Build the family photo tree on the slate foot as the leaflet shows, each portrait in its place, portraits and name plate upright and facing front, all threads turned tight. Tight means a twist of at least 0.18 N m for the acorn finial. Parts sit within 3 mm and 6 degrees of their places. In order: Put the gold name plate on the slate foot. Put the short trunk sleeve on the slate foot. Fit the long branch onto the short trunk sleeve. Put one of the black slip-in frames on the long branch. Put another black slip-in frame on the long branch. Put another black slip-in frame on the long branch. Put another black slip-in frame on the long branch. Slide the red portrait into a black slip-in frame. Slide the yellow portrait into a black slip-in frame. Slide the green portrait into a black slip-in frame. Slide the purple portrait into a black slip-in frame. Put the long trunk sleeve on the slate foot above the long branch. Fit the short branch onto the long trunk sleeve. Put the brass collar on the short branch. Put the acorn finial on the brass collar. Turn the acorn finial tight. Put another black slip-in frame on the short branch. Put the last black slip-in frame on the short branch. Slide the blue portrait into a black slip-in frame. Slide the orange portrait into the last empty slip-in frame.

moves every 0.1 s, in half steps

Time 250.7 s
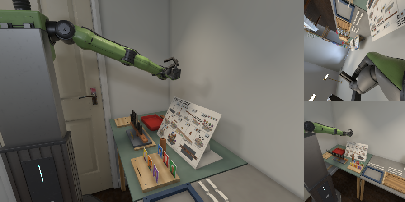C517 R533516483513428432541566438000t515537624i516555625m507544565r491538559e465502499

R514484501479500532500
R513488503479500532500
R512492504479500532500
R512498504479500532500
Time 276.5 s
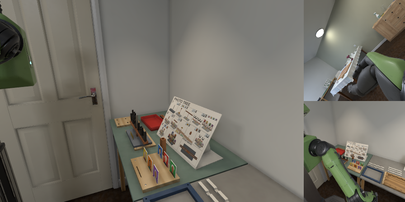C517 R425584245528501404404500472011t515528625i515566625m507544574r491540566e392530297

B500500571
B500500576
R501500502 B500500579
R501500502 B500500581
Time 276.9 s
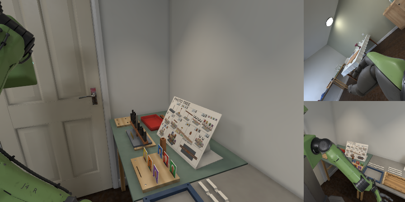C517 R457584266549501413413500451011t515528625i515566625m507544574r491540566e413530309

B500500582
B500500582
B500500580
B500500577
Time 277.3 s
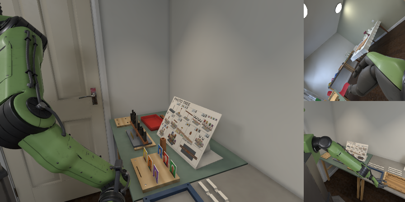C517 R486584295568501427427500432011t515528625i515566625m507544574r491540566e433530326

B500500572
B500500566
R498498498 B500500560
B500500552
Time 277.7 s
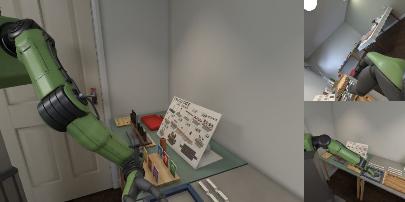C517 R503584322581501441441500419011t515528625i515566625m507544574r491540566e445530344

B500500543
B500500534
R498500498 B500500524
B500500514
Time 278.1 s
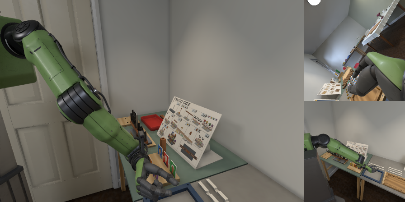C517 R509584336586501449449500414011t515528625i515566625m507544574r491540566e450530354

R499500496
hold
hold
hold
hold
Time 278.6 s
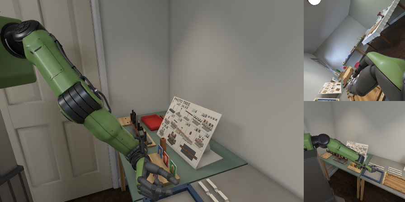C517 R509584336586501449449500414011t515528625i515566625m507544574r491540566e451530354

R500500500
R500506500
R500510500e500510500
hold
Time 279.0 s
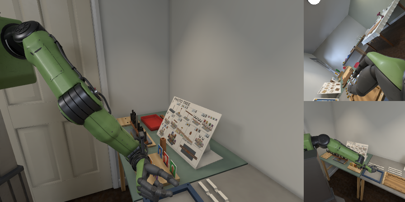C517 R509585336586501449449500414011t515528625i515566625m507544574r491540566e451531354

hold
hold
hold
R504500501505498493500t500499500i500501500
R512502504512494485500
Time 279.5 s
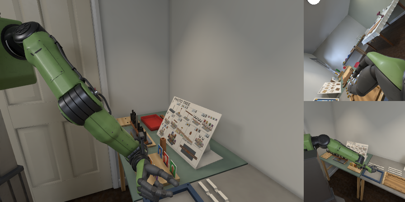C517 R510585336586500450450503414012t515528625i515566625m507544574r491540566e451531354

R518504504517492480500
R521506507521490477500
R523506507524490473500
R524506505526492473500
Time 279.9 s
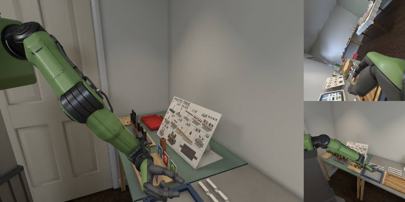C517 R514586338589492455458524413013t514527625i515566625m507544574r491540566e452530355

R522506505526492473500
R521506507528492473500
R521508507528492475500
R521508507528494475500
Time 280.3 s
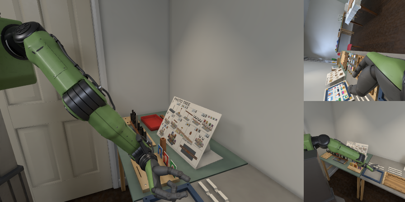C517 R519587339589484457469548418013t514527625i515566625m507544574r491540566e454528355

R521510509529494476500
R521510511529494478500
R521508509529494478500
R521510509529496478500
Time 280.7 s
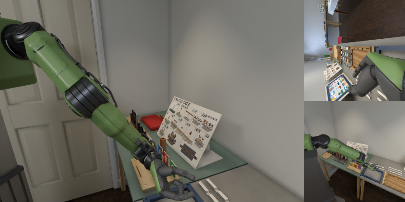C517 R524588341587477456483569430013t514527625i515566625m507544574r491540566e455526356

R519510511531496480500
R518512513531496480500
R518512513533498480500
R518512513533498480500
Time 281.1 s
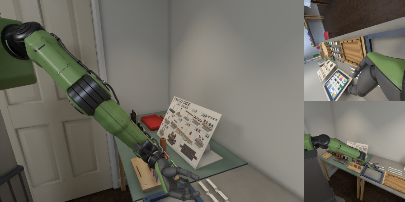C517 R528591343584475452496585448013t514527625i515566625m507544574r491540566e457525356

R518510513533498482500
R517512512533500482500
R516512514535500482500
R516512516534500484500
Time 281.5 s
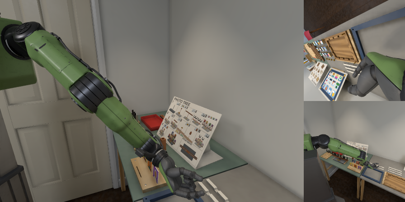C517 R531593346581476446509595471013t514527625i515567625m507544574r491540566e458523357

R516514516534500486500
R516514516534502486500
R514514518536502487500
R513514520536502487500
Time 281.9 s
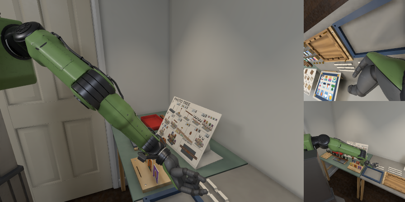C517 R535596349578483440518598496013t514527625i515567625m507544574r491540566e460521357

R513514520536504489500
R513514520536504491500
R513514522538504491500
R511514524537504493500
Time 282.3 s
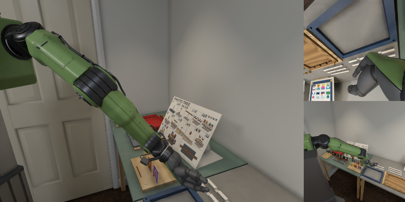C517 R538600353575494434526594521013t514527625i515567625m507544574r491540566e461520358

R511514524537506493500
R509514525537506495500
R509512525537506495500
R506512527537508497500
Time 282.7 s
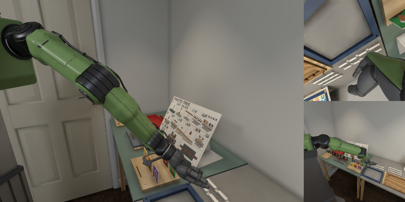C517 R540603358572509431532584545013t514527625i515567625m507544574r491540566e463518359

R506512529537508497500
R506512529536508499500
R506512529536508501500
R504510531536510501500
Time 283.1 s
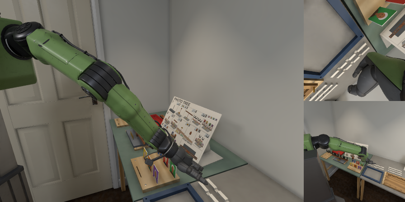C517 R541607365568527432536569563013t514527625i515567625m507544574r491540566e464516360

R502510533536510503500
R501508534538510503500
R499508534536512505500
R497508534535512507500
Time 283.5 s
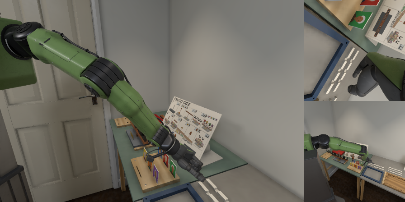C517 R541610372561547437540550576013t514527625i515567625m507544574r491540566e466514361

R497508534535512507500
R497506536535512509500
R495504538535512511500
R493504535533512510500
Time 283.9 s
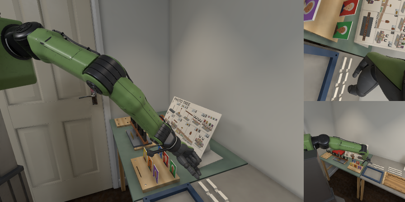C517 R540612380552566446545532583013t514527625i515567625m507544574r491540566e467512362

R491504537533514512500
R491502537533514512500
R489500537532514514500
R489500537532514516500
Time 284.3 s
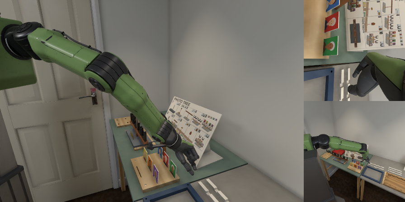C517 R537613387542580457551518584013t514527625i515567625m507544574r491540566e468511363

R487498537532516516500
R487498537530516518500
R485496536528516518500
R485494534528516520500
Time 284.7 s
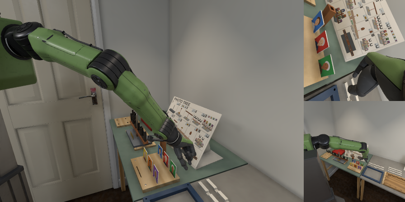C517 R534613397525594475560505580013t514527625i515567625m507544574r491540566e470509364

R483494534527516522500
R483494536527516522500
R481492536525516522500
R481490534525518524500
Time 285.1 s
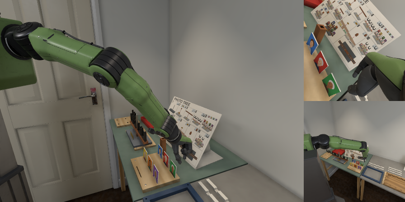C517 R530612404510599491568500574013t514527625i515567625m507544574r491540566e471507365

R479490534523518525500
R480490532523518525500
R480488532521518525500
R478486531521518525500
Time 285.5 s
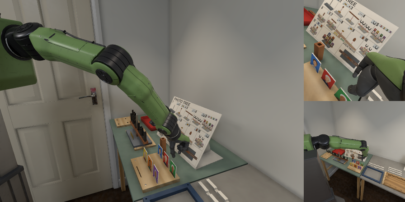C517 R524610412489599509578503563013t514527625i515567625m507544574r491540566e472506367

R476486531521518527500
R476488529519520527500
R478488529517520526500
R478490529515520526500
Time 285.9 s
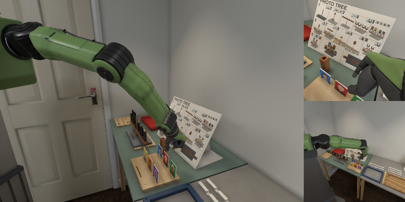C517 R519607419473593526585511552013t514527625i515567625m507544574r491540566e473505368

R478500525510522517500
R481510522503522506500
R486516512497518496500
R492518503492512487500
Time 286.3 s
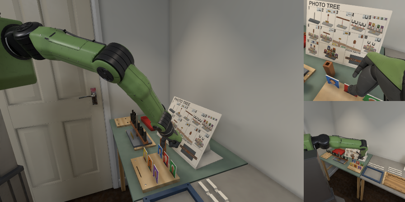C517 R515608424472590533591514539013t514527625i515567625m507544574r491540566e472505367

R494516499490508487500
R494510499493504491500
R498504500497502496500
hold
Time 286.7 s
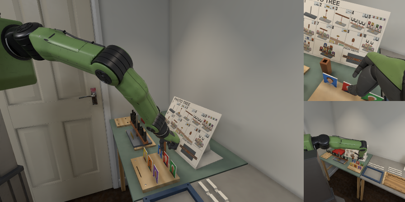C517 R514610424479593529593510534013t514527625i515567625m507544574r491540566e472506366

hold
R498500500
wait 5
R498500502500500498500
hold
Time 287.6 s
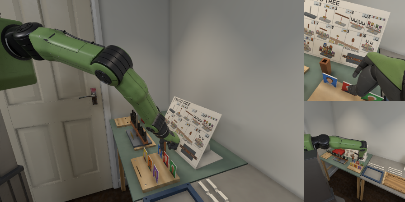C517 R514611424480594529594509534013t514527625i515567625m507544574r491540566e472507366

hold
R500498500
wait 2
R500510500e500510500
R500526500e500526500
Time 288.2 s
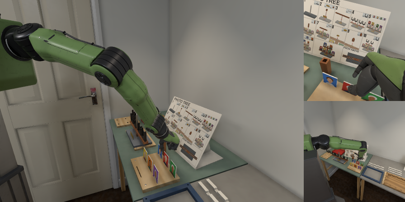C517 R514612424480594529594509534013t514527625i515567625m507544574r491540566e471508366

R500540500e500540500
R500542500e500542500
R500536502e502534502
R500520502e502520502
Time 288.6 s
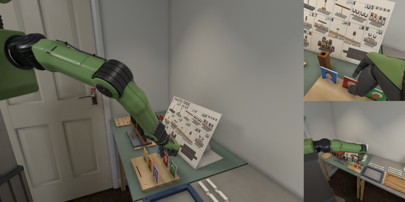C517 R514620424480594529594509534013t514527625i515567625m507544574r491540566e471516366

hold
hold
hold
hold
Rt501503500i500498500
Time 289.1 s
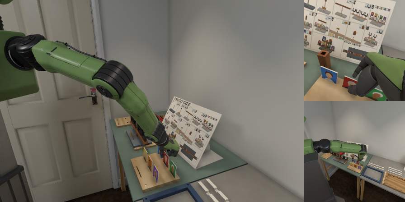C517 R514620424480594529594509534013t514527625i515567625m507544574r491540566e471517366

Rt500506500i500495500
Rt500506500i500495500
Rt500506500i500494500
Rt500505500i500495500
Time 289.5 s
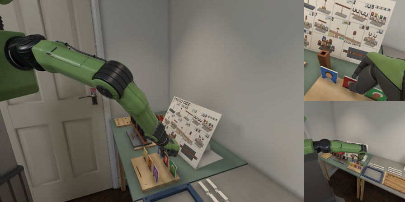C517 R514620424480594529594509534004t515534625i515561626m507544574r491540566e471517366

Rt500505500i501494500
Rt500505500i501494500
Rt500506500i501494500
Rt500502499
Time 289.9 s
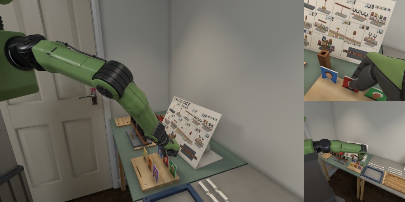C517 R514620424480594529594509534000t515539625i516555626m507544574r491540566e471517366

Rt501506497i501493497m500500499r500500499
Rt501510496i502489495m500500497r500500497
Rt501513495i502489495
Rm500500497r500500497
